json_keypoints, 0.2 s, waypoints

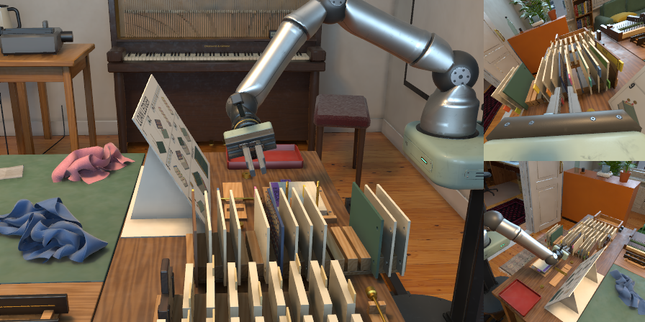R 592 325 137, -10 93 -36, 98 2 -22, 12. Base. Camera 689 1434 575, -5 -93 -35, -100 6 1
{"arm": {"points": [604.4, 213.3, 179.7, 576.2, 324.3, 140.4, 607.9, 325.1, 133.3]}, "base": [0.0, 0.0, 0.000]}

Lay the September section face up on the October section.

{"arm": {"points": [607.3, 236.7, 171.3, 582.8, 348.2, 130.9, 615.1, 349.6, 128.1]}, "base": [0.0, 0.2, 0.000]}
